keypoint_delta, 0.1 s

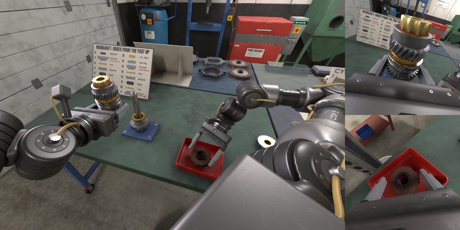R 113 474 305, -54 71 -46, -64 0 76, 91. L -182 261 335, 17 26 95, 99 0 -17, 72. Head -40 41. Camera 520, 0 66 75, 100 0 0

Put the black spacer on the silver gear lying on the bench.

R500498500500500499500500499 L501497498489499503509498499
